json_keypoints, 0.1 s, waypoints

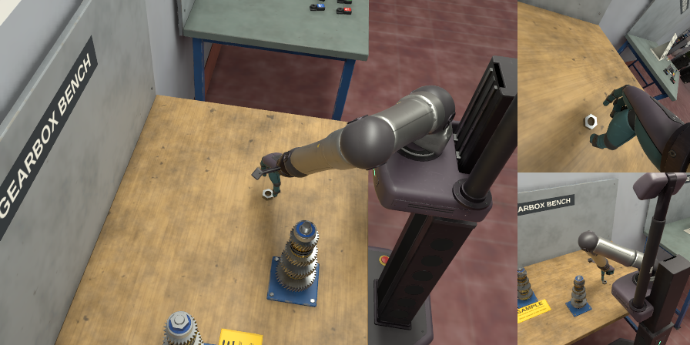R 415 2 65, 0 0 -100, 50 -87 0, 43, tips 15 7 124, 15 86 125, 6 43 74, -10 40 66, -22 39 60. Base. Camera 389 967 1236, 4 -65 -76, -99 -14 6
{"arm": {"points": [414.4, 2.0, 184.7, 399.3, 29.5, 64.7, 430.7, -25.3, 64.8], "thumb": [15.2, 6.7, 123.9], "index": [15.5, 86.2, 125.0], "middle": [6.1, 43.5, 74.3], "ring": [-9.7, 40.4, 65.7], "little": [-21.7, 39.2, 59.7]}, "base": [0.0, 0.0, 0.000]}

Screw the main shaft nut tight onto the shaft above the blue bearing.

{"arm": {"points": [415.1, 1.4, 168.9, 402.5, 24.7, 48.8, 428.9, -21.6, 48.9], "thumb": [15.2, 13.5, 123.9], "index": [15.5, 80.4, 125.0], "middle": [5.8, 44.0, 74.0], "ring": [-9.8, 40.4, 65.8], "little": [-21.5, 39.2, 59.8]}, "base": [-0.1, 0.3, 0.000]}
